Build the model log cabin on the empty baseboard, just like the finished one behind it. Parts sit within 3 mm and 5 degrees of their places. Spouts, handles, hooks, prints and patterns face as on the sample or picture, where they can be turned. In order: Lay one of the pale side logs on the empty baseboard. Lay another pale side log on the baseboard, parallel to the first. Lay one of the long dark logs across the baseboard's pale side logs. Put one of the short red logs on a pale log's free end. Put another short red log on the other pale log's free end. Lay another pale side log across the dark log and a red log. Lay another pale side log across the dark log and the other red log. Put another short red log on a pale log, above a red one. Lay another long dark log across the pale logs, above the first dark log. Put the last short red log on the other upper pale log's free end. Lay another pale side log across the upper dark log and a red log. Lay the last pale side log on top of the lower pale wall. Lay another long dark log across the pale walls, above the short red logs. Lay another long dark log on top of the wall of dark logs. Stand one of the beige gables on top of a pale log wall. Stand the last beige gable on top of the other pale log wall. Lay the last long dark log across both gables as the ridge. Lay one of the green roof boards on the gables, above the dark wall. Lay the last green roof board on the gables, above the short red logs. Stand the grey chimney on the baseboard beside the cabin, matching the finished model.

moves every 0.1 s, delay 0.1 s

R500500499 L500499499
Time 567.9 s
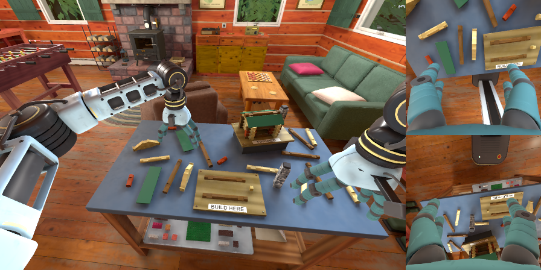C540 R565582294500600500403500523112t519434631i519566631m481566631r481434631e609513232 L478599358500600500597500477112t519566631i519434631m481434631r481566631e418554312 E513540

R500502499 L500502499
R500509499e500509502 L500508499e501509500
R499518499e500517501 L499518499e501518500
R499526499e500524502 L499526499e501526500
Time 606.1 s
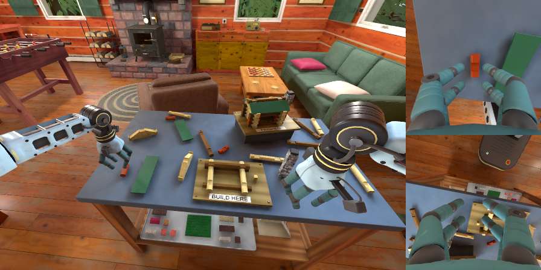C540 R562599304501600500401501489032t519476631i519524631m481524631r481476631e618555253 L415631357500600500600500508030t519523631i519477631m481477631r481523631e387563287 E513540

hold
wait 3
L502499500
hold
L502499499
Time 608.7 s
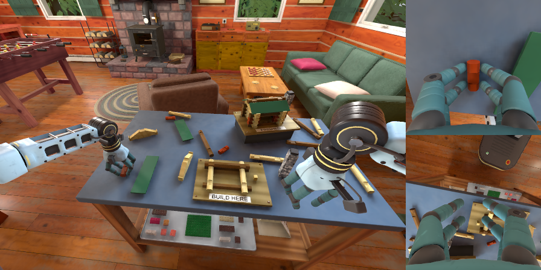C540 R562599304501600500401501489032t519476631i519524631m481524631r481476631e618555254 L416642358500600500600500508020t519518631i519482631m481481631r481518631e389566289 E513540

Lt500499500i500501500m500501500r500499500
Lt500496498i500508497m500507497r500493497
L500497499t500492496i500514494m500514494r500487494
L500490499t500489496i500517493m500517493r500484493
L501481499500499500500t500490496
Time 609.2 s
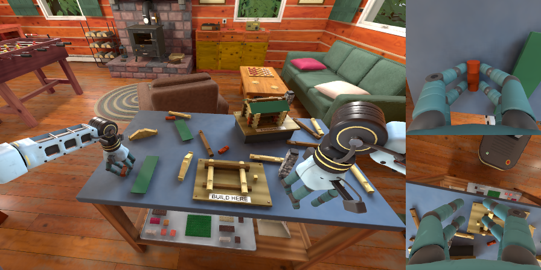C540 R562599304501600500401501489032t519476631i519524631m481524631r481476631e618555253 L416641358500600500600500508017t519516630i519483631m481483631r481516630e389566289 E513540

L504470498500498500500r500485494
L509463497500496500500
L523466494500490500500
L536474491500484501500e506493509
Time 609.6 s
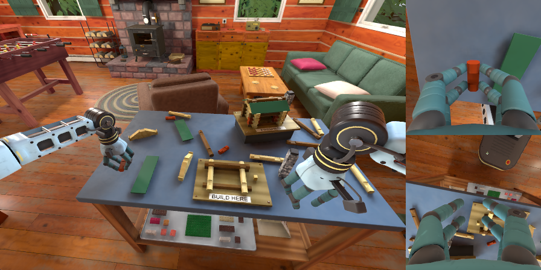C540 R562599304501600500401501489032t519476631i519524631m481524631r481476631e619555254 L419630357500600500599500514017t519516630i519483631m481483631r481516630e388563288 E513540

L546483490500480500500e509496512
L550488489500478500500e511497514
L550492489500478500500
L550493488500478500500
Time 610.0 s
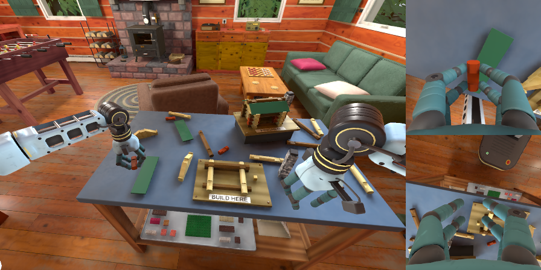C540 R562600304501600500401501489032t519476631i519524631m481524631r481476631e618555254 L436626354500600500592500539017t519516630i519483631m481483631r481516630e391563292 E513540

L549494488499478500500
L550495488500478499500
L550496489500477499500
L550496488500478499500
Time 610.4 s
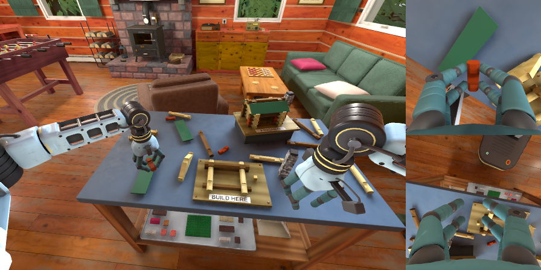C540 R562600304501600500401501489032t519476631i519524631m481524631r481476631e618555253 L454624350500600500578500563017t519516630i519483631m481483631r481516630e397564299 E513540

L549496488500478500500
L549497489500478500500
L549497489500477500500e532500521
L549497489500478499500
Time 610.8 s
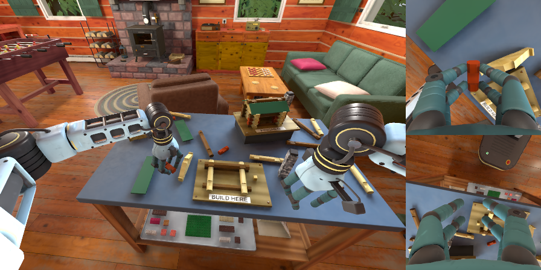C540 R562600304501600500401501489032t519476631i519524631m481524631r481476631e618555253 L472623346499600500558500582017t519516630i519483631m481483631r481516630e407565306 E513540

L549498489500478499500
L549498488500478499500
L549500488500477499500
L549501489500478500500
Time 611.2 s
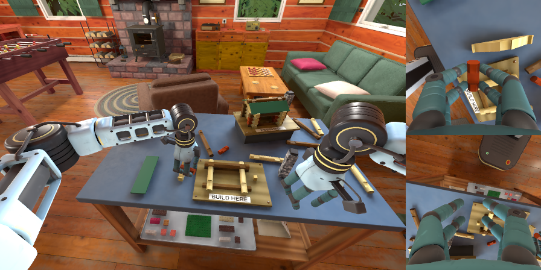C540 R562599304501600500401501489032t519476631i519524631m481524631r481476631e618555253 L490622342500600500533500595017t519516630i519483631m481483631r481516630e420565312 E513540

L545505490500480500500
L540509491501482500500
L526515493501487499500
L514518495
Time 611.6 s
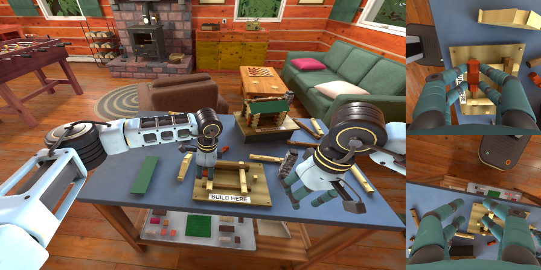C540 R562599304501600500401501489032t519476631i519524631m481524631r481476631e618555253 L504625339499600500510500599017t519516630i519483631m481483631r481516630e432567315 E513540

L504515498
hold
hold
hold
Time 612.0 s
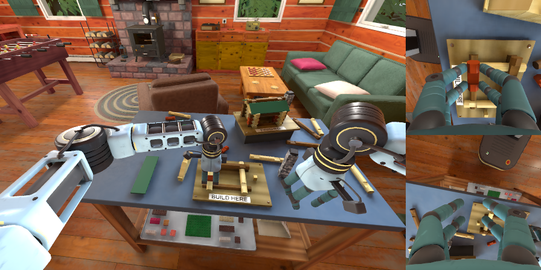C540 R562599304501600501401501489032t519476631i519524631m481524631r481476631e618555253 L506629339500600500509500600017t519516630i519483631m481483631r481516630e433569315 E513540

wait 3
L498499499
hold
hold
L499500499
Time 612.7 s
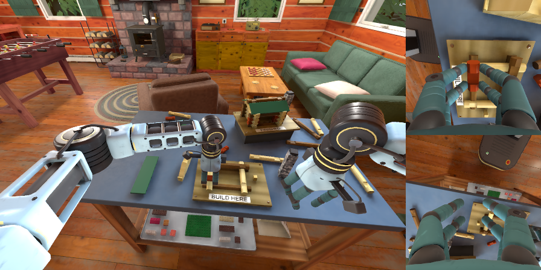C540 R562599304501600500401501489032t519476631i519524631m481524631r481476631e618555253 L506629339500600500509500600017t519516630i519483631m481483631r481516630e433569315 E513540

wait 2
L500505500
L500510500
L500513500
L500514499
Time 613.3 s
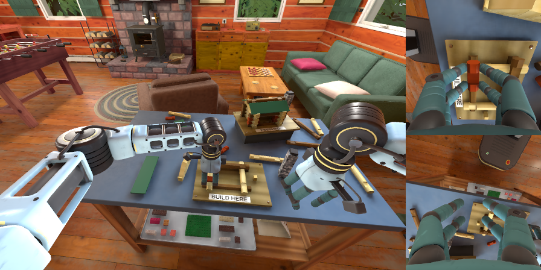C540 R562599304501600501401501489032t519476631i519524631m481524631r481476631e618555253 L506632339500600500509500600017t519516630i519483631m481483631r481516630e433570315 E513540

L500512499500500500500
L500510499
L499507499
L499506499
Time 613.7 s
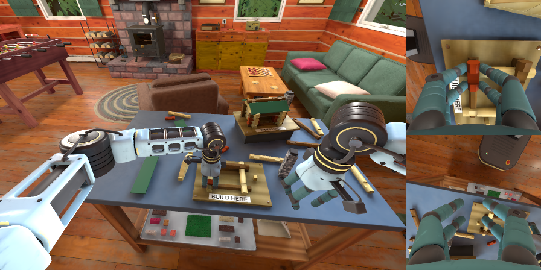C540 R562599304501600501401501489032t519476631i519524631m481524631r481476631e618555253 L506636339500600500509500600017t519516630i519483631m481483631r481516630e434572314 E513540

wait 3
Lt500496499i500509497m500508497r500492498
L499501499t500499500i500499500m500499500r500499500
Lt500502500i500498500m500498500r500502500
Lt500504500i500496500m500496500r500504500
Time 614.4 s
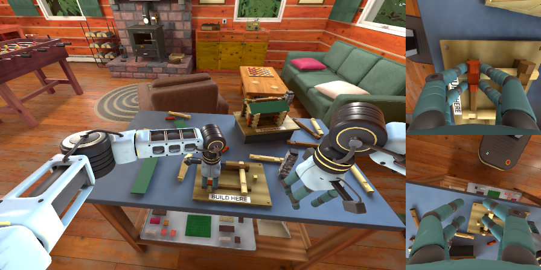C540 R562599304501600501401501489032t519476631i519524631m481524631r481476631e618555254 L506637339500600500509500600019t519517631i519482631m481482631r481517631e434572315 E513540

L499499499t500504500i500496500m500496500r500504500
L499495500t500503500i500496500r500504500
L499487500t500503500r500503500
L498479499m500498500
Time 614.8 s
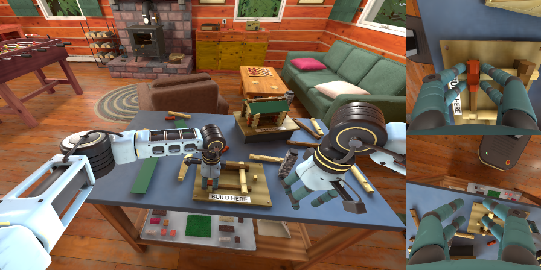C540 R562599304501600500401501489032t519476631i519524631m481524631r481476631e618555253 L506637339500600500509500600027t519521631i519478631m481478631r481521631e434572314 E513540

L493471499500497500500r500502500
L486467500500492500500
L475472502500486500500
L466481502500482500500
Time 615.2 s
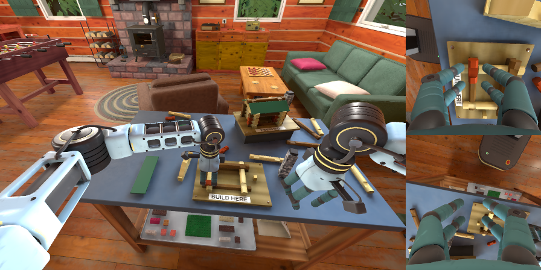C540 R562599304500600500401500489032t519476631i519524631m481524631r481476631e618555253 L503627339500600500503500600030t519523631i519477631m481477631r481523631e429568314 E513540

L462488502500481500500
L464493502499482500500t500501500
L471495502499485500500
L479496501499489501500
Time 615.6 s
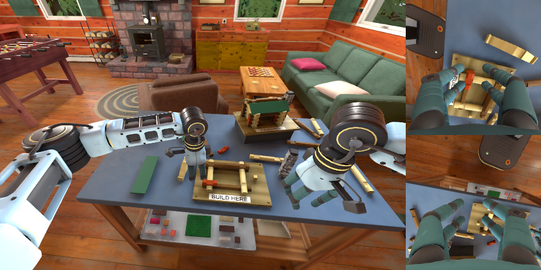C540 R562599304500600500401501489032t519476631i519524631m481524631r481476631e618555253 L490622341501600500480500598030t519523631i519477631m481477631r481524631e418566311 E513540

L488497500500493501500
hold
hold
hold
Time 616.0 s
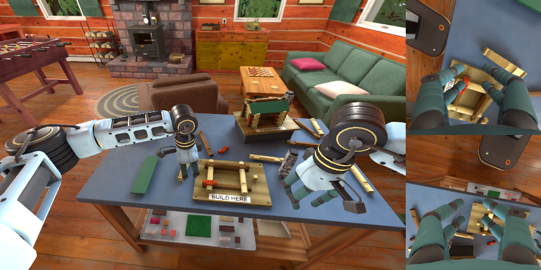C540 R562599304501600500401501489032t519476631i519524631m481524631r481476631e618555253 L486621341500600500472500596031t519524631i519477631m481477631r481524631e416566310 E513540

hold
B500502495
B499506487
B499510478
B499514469
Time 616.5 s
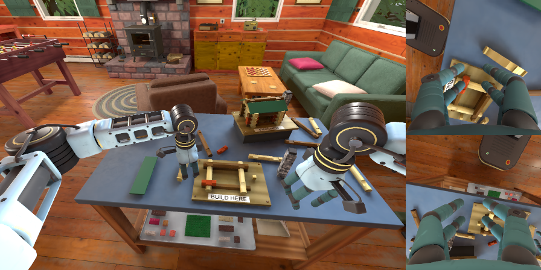C540 R561599304500600500401500489032t519476631i519524631m481524631r481476631e617555252 L486621341500600500472500596031t519524631i519477631m481477631r481524631e416566311 E513540

B499518460
B499521452
B498524445
B498527438
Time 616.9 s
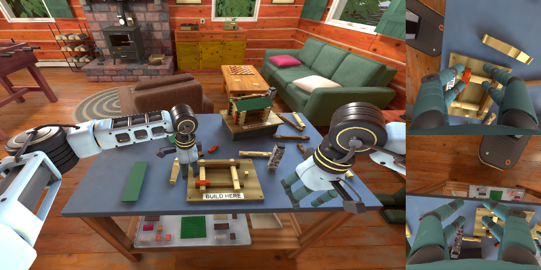C540 R562599304501600501401501489032t519476631i519524631m481524631r481476631e617555251 L486621341500600500472500596031t519524631i519477631m481477631r481524631e416566312 E513540

B499530432
B499532428
B499534424
B499535421
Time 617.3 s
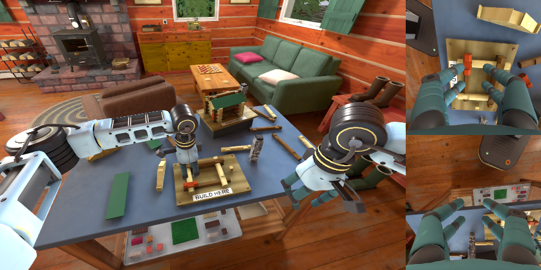C540 R562599304500600501401501489032t519476631i519524631m481524631r481476631e617555250 L486621341500600500472500596031t519524631i519477631m481477631r481524631e417566313 E513540

B499536419
B498536418
B498536419
B499535420
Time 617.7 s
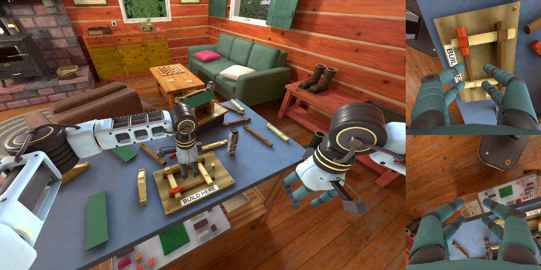C540 R562599304500600500401501489032t519476631i519524631m481524631r481476631e617555250 L486622341500600500472500596031t519524631i519477631m481477631r481524631e417566313 E513540

B499534423
B499532426
B498530431
B498528437
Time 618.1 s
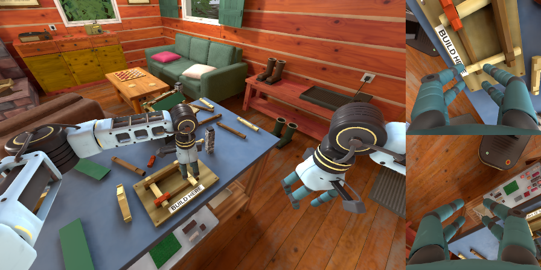C540 R562599304501600500401501489032t519476631i519524631m481524631r481476631e618555251 L486622341500600500472500596031t519524631i519477631m481477631r481524631e417566313 E513540

B499526443
B499522450
B499518457
B499515466
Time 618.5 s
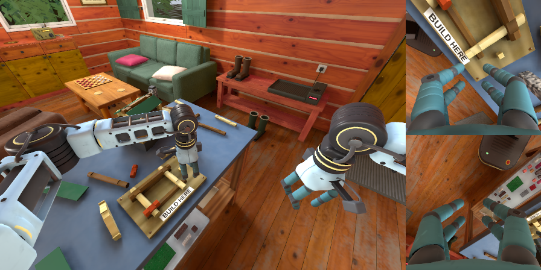C540 R562599304501600501401501489032t519476631i519524631m481524631r481476631e618555252 L486622341500600500472500596031t519524631i519477631m481477631r481524631e417566312 E513540

B499511475
B499507484
hold
hold
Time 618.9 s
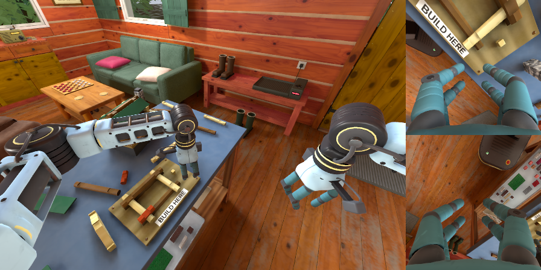C540 R562599304501600501401501489032t519476631i519524631m481524631r481476631e618555253 L486621341500600500472500596031t519524631i519477631m481477631r481524631e416566311 E513540

hold
L500500499
hold
hold
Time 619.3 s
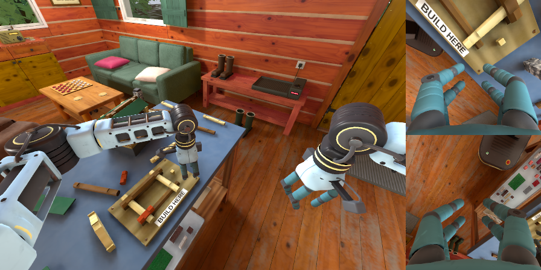C540 R562599304500600500401501489032t519476631i519524631m481524631r481476631e618555253 L486622341500600500472500596031t519524631i519477631m481477631r481524631e416566310 E513540

E507500
E529501
E561503
E592504
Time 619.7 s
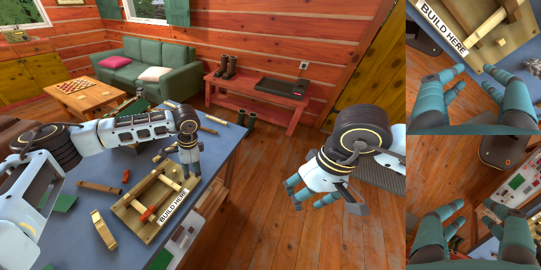C540 R566599300501600500400501495032t519476631i519524631m481524631r481476631e619555246 L493622342500600500478500598031t519524631i519477631m481477631r481524631e421566316 E517541

E609505
E608504
E587504
E554502
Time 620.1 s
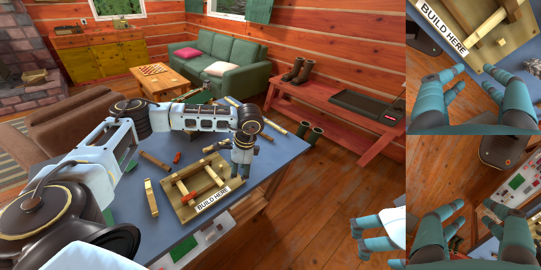C541 R589599265501600500408501538032t519476631i519524631m481524631r481476631e615555193 L541621334500600500522500598031t519524631i519477631m481477631r481524631e465566341 E542542

hold
hold
hold
hold
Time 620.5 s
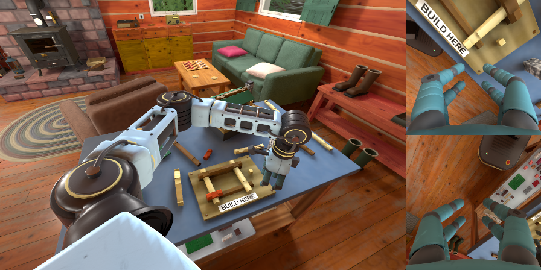C542 R593599252501600500414501550032t519476631i519524631m481524631r481476631e609555178 L555621327500600500535500594031t519524631i519477631m481477631r481524631e480566345 E550542

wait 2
L490499504500498500500
L480499509500497500500
L468500516500495500500
L459500521500493500500
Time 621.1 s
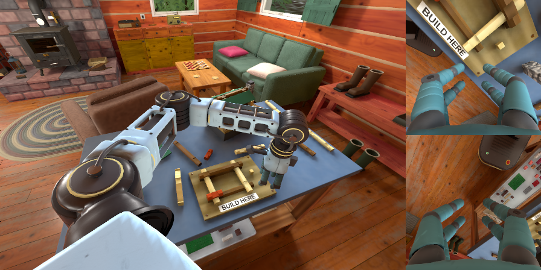C542 R593599252501600500414500550032t519476631i519524631m481524631r481476631e608555178 L551621329500600500533500595031t519524631i519477631m481477631r481524631e474565346 E550542

L451500525500492500500
L446500527500491500500
L444500528500491500500
L443501529500490501500
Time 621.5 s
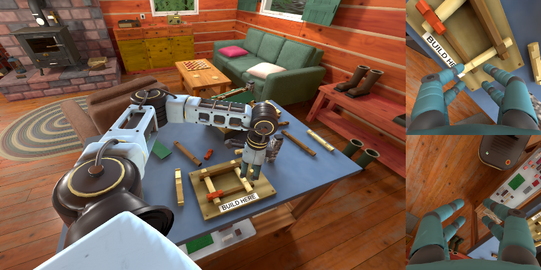C542 R593599252501600500414501550032t519476631i519524631m481524631r481476631e609555178 L533621338501600500523500597031t519524631i519477631m481477631r481524631e454564346 E550542

L443501530500490501500
L442501530500490501500
L442500529500490501500
L443500529500491501500
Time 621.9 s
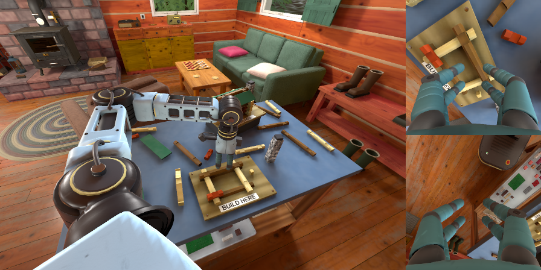C542 R593599252501600500414501550032t519476631i519524631m481524631r481476631e609555178 L513622349501600500511500599031t519524631i519477631m481477631r481524631e434561340 E550542

L443500528500491501500
L443500529500490500500
L443500528500490500500
L443500529501490501500e471493476
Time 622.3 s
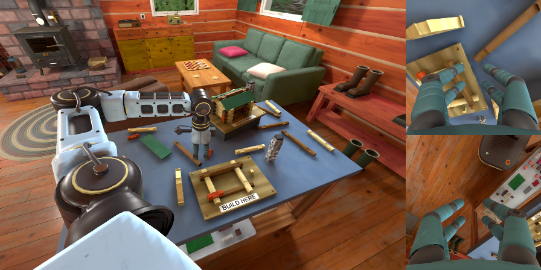C542 R593599252501600500414501550032t519476631i519524631m481524631r481476631e609555178 L493622360501600500499500600031t519524631i519477631m481477631r481524631e420556330 E550542

L443500529501490501500
L444500529501491501500
L443500528500491501500
L443500528500490501500
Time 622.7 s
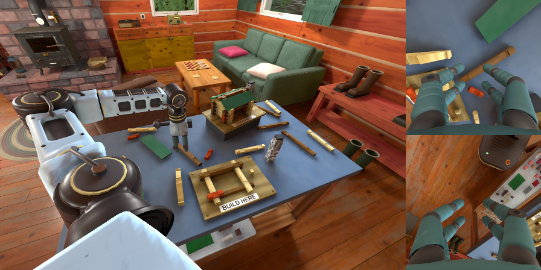C542 R594599252501600500414501550032t519476631i519524631m481524631r481476631e609555178 L472622371500600500487500599031t519524631i519477631m481477631r481524631e412554322 E550542

L443500528500490500500
L443501529501490500500e493500491
L443501529501491501500e496502495
L444501528501491501500e499502499
